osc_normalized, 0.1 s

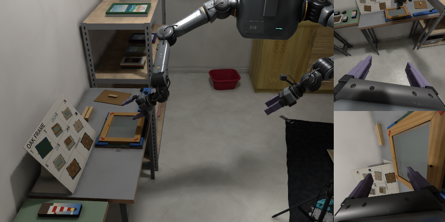R 458 -681 128, 12 -86 -50, -6 49 -87, 94. L 522 21 271, 6 -74 -67, -97 11 -22, 94. Base. Camera 1783 -167 1061, -81 -19 -56, -21 98 -2

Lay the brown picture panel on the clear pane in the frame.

[0.000, 0.000, 0.000, 0.000, 0.000, 0.000, -1.00, 0.000, 0.000, 0.000, 0.000, 0.000, 0.000, -1.00, 0.020, -0.146, 0.000]
